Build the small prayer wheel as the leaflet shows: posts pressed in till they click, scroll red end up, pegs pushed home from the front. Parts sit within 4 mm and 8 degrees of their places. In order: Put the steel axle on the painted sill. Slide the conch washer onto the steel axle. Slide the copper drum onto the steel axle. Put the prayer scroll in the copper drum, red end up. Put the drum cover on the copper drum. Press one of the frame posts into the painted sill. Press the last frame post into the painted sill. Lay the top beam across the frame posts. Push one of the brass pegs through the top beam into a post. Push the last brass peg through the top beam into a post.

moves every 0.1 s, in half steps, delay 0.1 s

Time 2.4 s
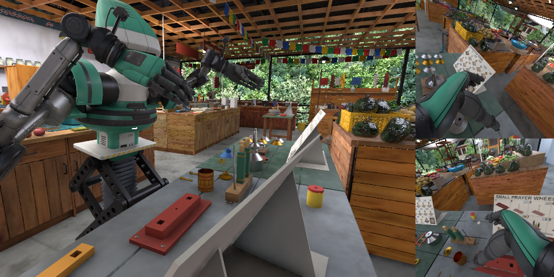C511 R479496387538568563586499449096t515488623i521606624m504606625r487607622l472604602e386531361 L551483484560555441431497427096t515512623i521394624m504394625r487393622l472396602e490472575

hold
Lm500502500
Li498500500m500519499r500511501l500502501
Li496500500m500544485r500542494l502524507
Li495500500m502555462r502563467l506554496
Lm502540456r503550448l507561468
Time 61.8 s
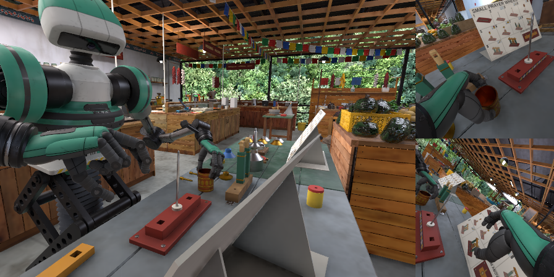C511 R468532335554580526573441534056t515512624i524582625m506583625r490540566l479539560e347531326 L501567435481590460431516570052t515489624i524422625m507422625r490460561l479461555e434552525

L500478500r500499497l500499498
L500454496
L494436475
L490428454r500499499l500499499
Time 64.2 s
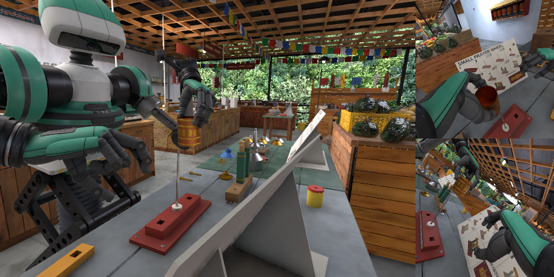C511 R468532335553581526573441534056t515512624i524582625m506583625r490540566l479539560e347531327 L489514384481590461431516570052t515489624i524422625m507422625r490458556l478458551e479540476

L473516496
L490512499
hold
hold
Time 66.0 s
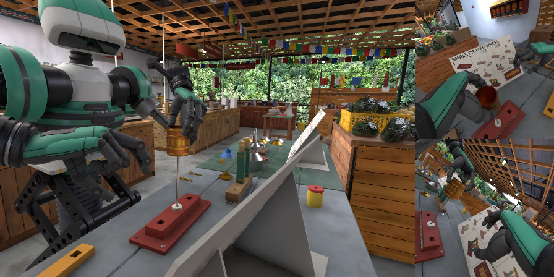C511 R468532335554580526573441534056t515512624i524582625m506583625r490540566l479539560e347531327 L484520384480590461430515570052t516489625i524422625m506423625r490457556l478458551e476543477

L488554500
L490558499
L493570500
L496578500502500499500
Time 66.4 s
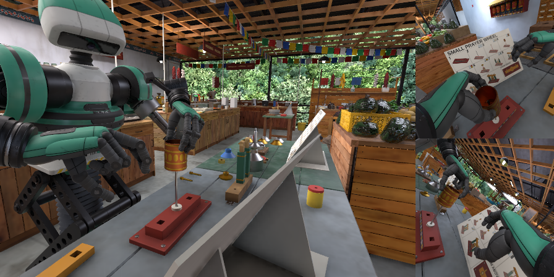C511 R468532335553580526573441534056t515512624i524582625m506583625r490540566l479539560e347531327 L482531383480590461430514570052t516489625i523422625m506423626r490457556l478458551e472548482

L498584501
L501582502
L500572500
L500558500
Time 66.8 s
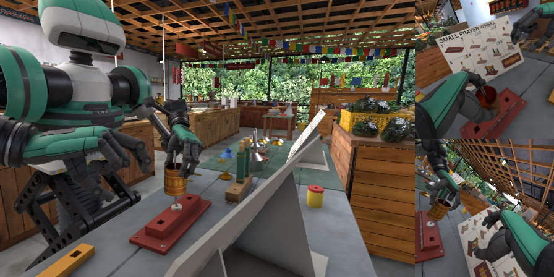C511 R468532335553580526573441534056t515512624i524582625m506583625r490540566l479539560e347531327 L482548383480590462431514571052t516489625i523422625m506423626r490457556l478458551e465553490

L498542501t500484498
L498526501
L498512501
hold
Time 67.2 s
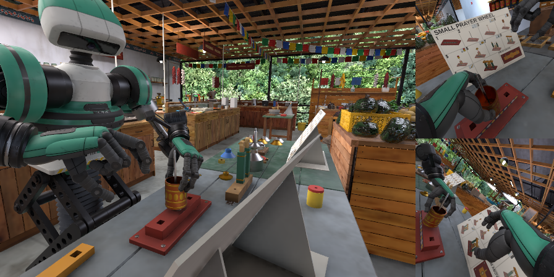C511 R468532335553580526573441534056t515512624i524582625m506583625r490540566l479539560e347531327 L482556383480590462431514571052t515489625i524422625m506422626r490457556l478458551e461555494

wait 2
Lt501492499i500504499m500504499
Lt501500500i500501500m500501500
Lt500501500i500499500m500499500
Lt500501500i500498500m500498500
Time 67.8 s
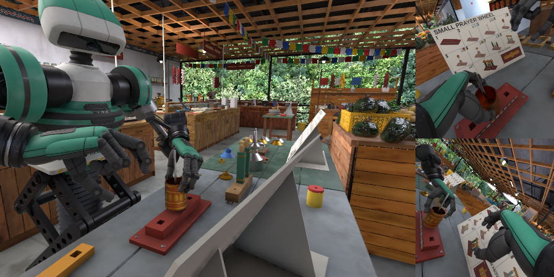C511 R468532335553580526573441534056t515512624i524582625m506583625r490540566l479539560e347531327 L482556383480590462431514570053t515490624i524422625m506422626r490457556l478458551e460555494

Lt500502500i500497500m500498500
Lt500502500i500497500m500497500
Lt500507500i500491500m500491500r500501504l501502502
Li500491500m500490500r500501503l500501503
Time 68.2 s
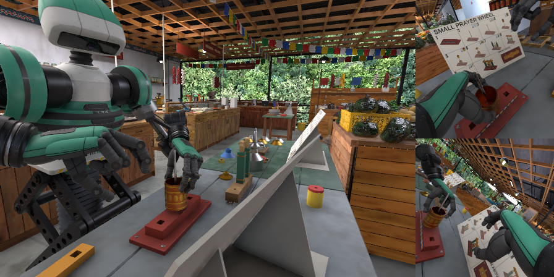C511 R468532335554580526573441534056t515512624i524582625m506583625r490540566l479539560e347531327 L481556383480590462431514570058t515492624i524419625m506419626r490457556l478458551e460555494

Lt500504500i500493500r500502507l501502506
Lr500501504l500500504
Ll500500502
Lr500500502l500500502
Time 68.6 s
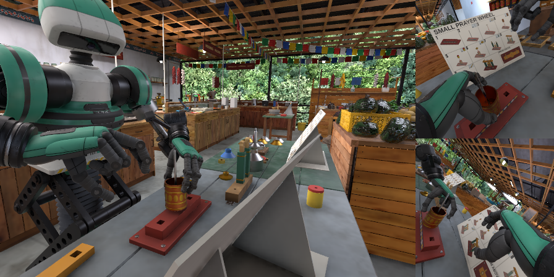C511 R468532335554580526573441534056t515512624i524582625m506583625r490540566l479539560e347531327 L481556383480590462430514570073t515498624i524410626m506409626r490459562l478460556e460555494

Lr500500502
Lt500499500r500500502
Lr500500502l500500501
L502496503
L509474511
L518450522497500499500l501501501
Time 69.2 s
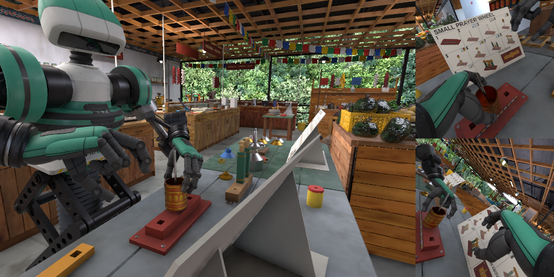C511 R468532335554580526573441534056t515512624i524582625m506583625r490540566l479539560e347531327 L482555384480590462430514571073t515497624i524410626m506409626r490459565l478460559e461555494

L543442530499494498500
L565452535499486498500
L588468534500478500500
L601486533500474500500
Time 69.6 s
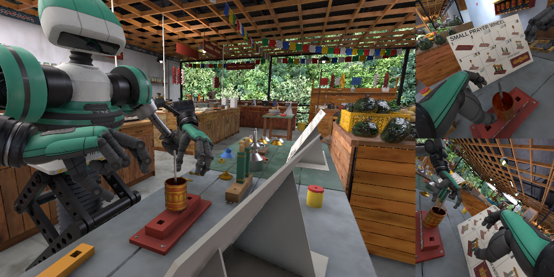C511 R468532335554580526573441534056t515512624i524582625m506583625r490540566l479539560e347531327 L491545390483590460426516566073t515497624i524410626m506409626r490459566l479461560e465552495

L609496530501472497500
L609498530501472497500
L607498531501472497500
L607500531501472497500
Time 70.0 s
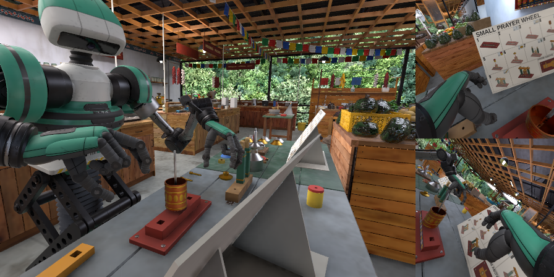C511 R468532335554580526573441534056t515512624i524582625m506583625r490540566l479539560e347531327 L513544396491590458416516551073t515497624i524410626m506409626r490459566l479461560e468549496

L607504531502472496500
L607506531501472497500
L606510530501470497500
L606512530501470497500
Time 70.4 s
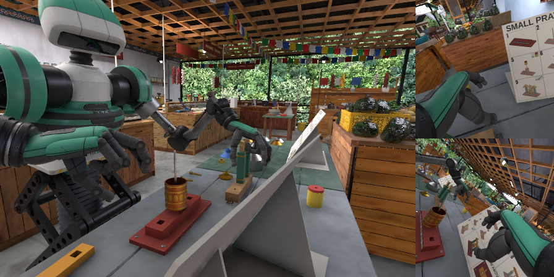C511 R468532335554580526573441534056t515512624i524582625m506583625r490540566l479539560e347531327 L535545402500591458408517534073t515497624i524409626m506409626r490459566l479461560e472547495

L606516530501472494500
L606518530500472496500
L605522528501470497500
L605522528501470497500
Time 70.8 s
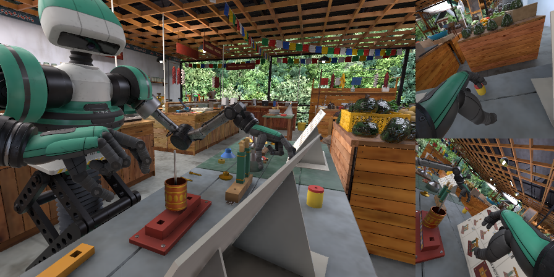C511 R468532335554580526573441534056t515512624i524582625m506583625r490540566l479539560e347531327 L557549408510591459403518516073t515497624i524409626m506409626r490459566l479461560e475544491

L603524527502472496500
L597522526501474494500
L582518521501478497500
L562514515501482497500
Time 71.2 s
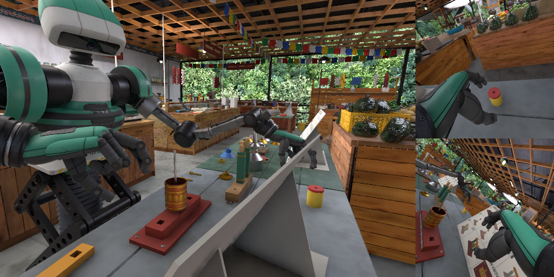C511 R468532335554581526573441534056t515512624i524582625m506583625r490540566l479539560e346531327 L578553414519591462402519498073t515497624i524409626m506409626r490459566l479461560e480539484

L533508507
L511504502501496497500
hold
hold
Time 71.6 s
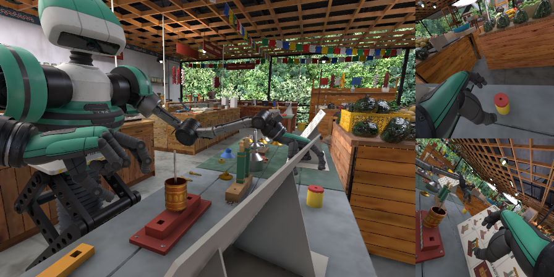C511 R468532335553581526573441534056t515512624i524582625m506583625r490540566l479539560e346531327 L584555416521591464402520492073t515497624i524409626m506409626r490459566l479461560e482536480

hold
L505520485t500499500
L511540472t500494500i500502500m500503499r500500499l500500499
L512550464500498500500t500498500m500502500r500500501l501500500
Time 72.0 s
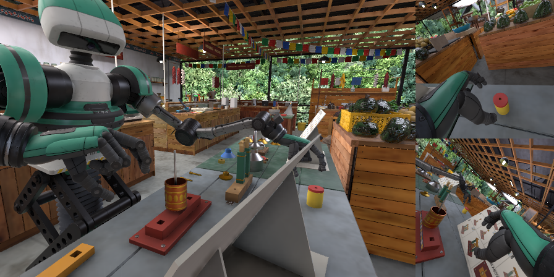C511 R468532335554580526573441534056t515512624i524582625m506583625r490540566l479539560e347531326 L585557414522591464402520492072t515497624i524410626m506409626r490459566l479461560e482536480

L511546469t500497500m500502500r500501500l501500500
L509540473t500501500i500501500r500500501l500500501
L506532480
L502518489
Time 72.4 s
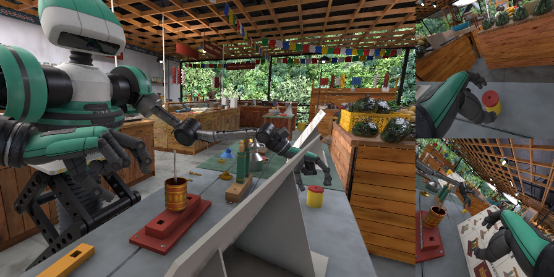C511 R468532335554580526573441534056t515512624i524582625m506583625r490540566l479539560e347531326 L587566408522591464402520491067t515494624i524411625m506412625r490460566l479461560e482535473

hold
hold
hold
Lt500495500i500505500m500505500
hold
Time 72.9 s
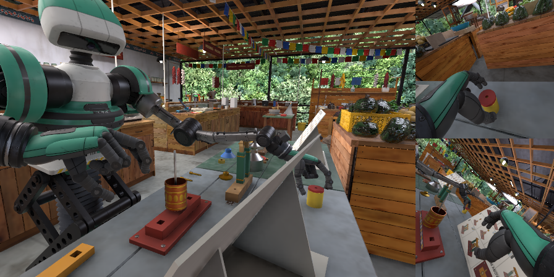C511 R468532335553580526573441534056t515512624i524582625m506583625r490540566l479539560e347531327 L587568407522591464402520491067t515494624i524412625m506412625r490460566l479461560e482535471

Li500505500m500505500
Lt500496500i500505500m500505500
Lt500496500i500505500m500505500
Lt500496500i500505500m500505500
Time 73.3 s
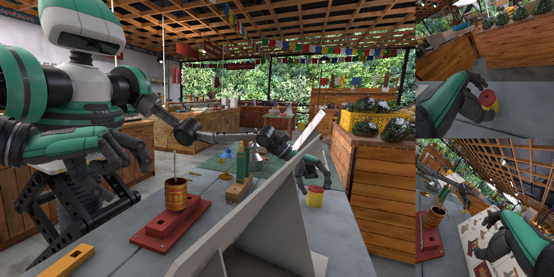C511 R468532335554580526573441534056t515512624i524582625m506583625r490540566l479539560e347531327 L587568407522591464402520491055t515488624i524419625m506419626r490460566l479461560e482535471

Lt500496500i500505500m500505500
Lt500496500i500505500m500505500
Lt500496500i500505500m500505500
Lt500496500i500505500m500505500
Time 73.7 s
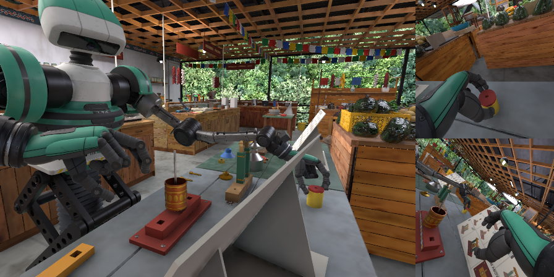C511 R468532335554580526573441534056t515512624i524582625m506583625r490540566l479539560e347531327 L587568407522591464402520491043t515484624i524425626m506425626r490460566l479461560e482535471

Lt500496500i500506500m500505500
Lt500501500i500501500m500505500
Lt500497499i500502499m500501499
Lt501491499i499504499m500502499r500500498l500500499
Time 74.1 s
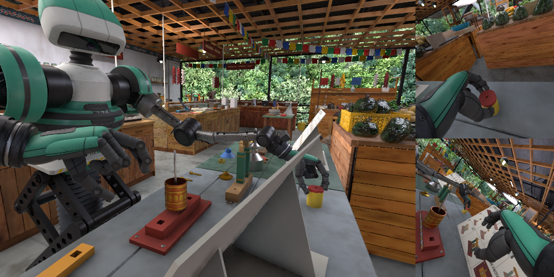C511 R468532335554580526573441534056t515512624i524582625m506583625r490540566l479539560e347531327 L587567407522591464402520491040t515484625i524428626m506430626r490460566l479461560e482535471

Lt501488498i499505499m500503498r500500497l501500497
Lr500500497
Li500506499m500504499r500500497l501499497
Lr500500497l501500497
Lr500500497l500500498
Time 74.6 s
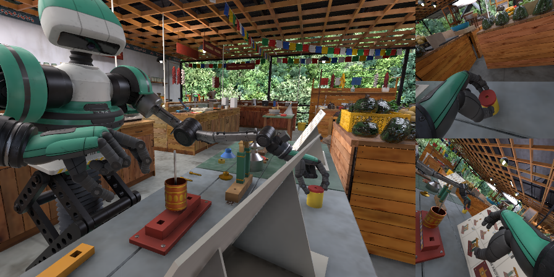C511 R468532335554580526573441534056t515512624i524582625m506583625r490540566l479539560e347531327 L587568407522591464402520491038t515481624i524428625m506430625r490460563l479461557e482535471

Li499506499r500500497l500500498
hold
L500494500t500490499r500499497l500499498
L500476500
L494454499500502500500
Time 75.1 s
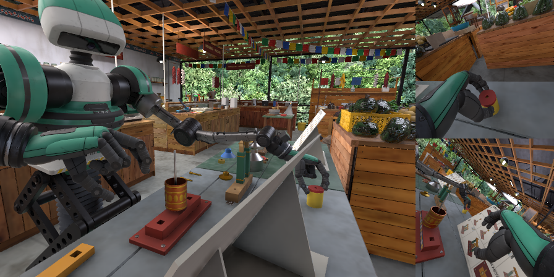C511 R468532335553580526573441534056t515512624i524582625m506583625r490540566l479539560e347531327 L587568407522591464402520491038t515482624i524428625m506430625r490460559l479460554e482535471

L470440493501512497500r500499498l500499498e500506531
L439442486502520499500
L417446481502528499500t501488498i499507499m500505499
L406448479500532500500t501487498r499498499
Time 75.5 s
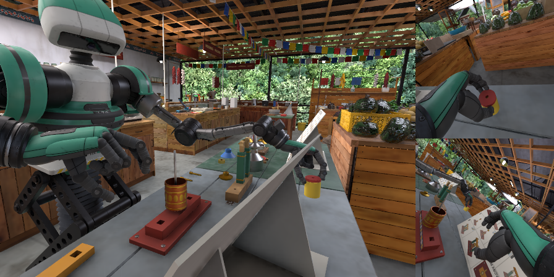C511 R468532335553580526573441534056t515512624i524582625m506583625r490540566l479539560e347531327 L582558406521591463402521498038t515482624i524428625m506430625r490458556l478459551e482536476

L403450478501534502500t501486497m500506498l500499500
L402450477501534502500
L402448477501534502500
L402450477501534502500
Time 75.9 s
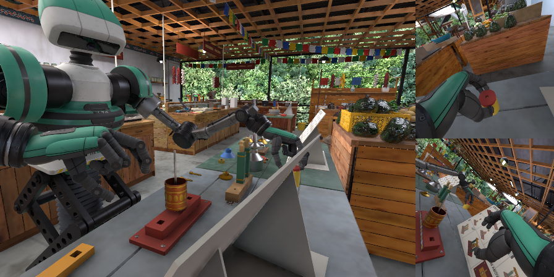C511 R468532335553580526573441534056t515512624i524582625m506583625r490540566l479539560e347531327 L563547401513591460404522519037t515481624i524428626m506430625r490457556l478458551e479540484

L403448478501534502500
L402450477501534502500
L402450477500534500500e506494513
L402450477500534500500
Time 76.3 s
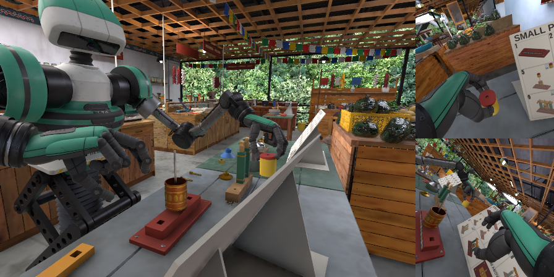C511 R468532335554580526573441534056t515512624i524582625m506583625r490540566l479539560e347531327 L543537397504591459411521540037t515481624i524428626m506430625r490457556l478458551e478541487

L402448477503534501500
L401448475503534501500
L403448474501534502500
L404448476501534502500
